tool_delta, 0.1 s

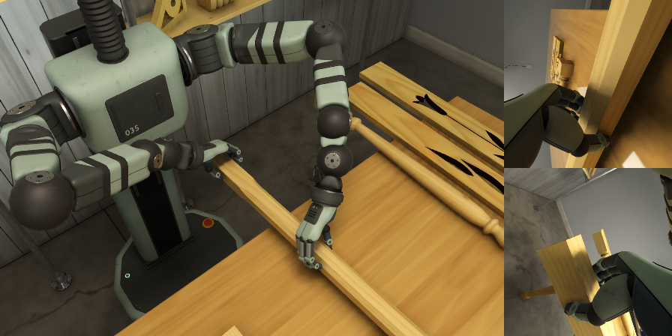R -107 803 713, 38 92 -1, 60 -24 76, 37, tips 13 13 104, 17 63 105, 3 62 105, -11 61 102. L 95 805 466, 29 89 -35, 77 0 63, 36, tips 13 -13 105, 18 -62 105, 4 -62 106, -12 -62 102. Camera 1745, -4 75 66, 100 6 0

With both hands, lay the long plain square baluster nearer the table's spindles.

R503496513500500500485t501539485i500477493m501488496r501494499 L507499508501500500485t504460484i499522493m500513496r501507499
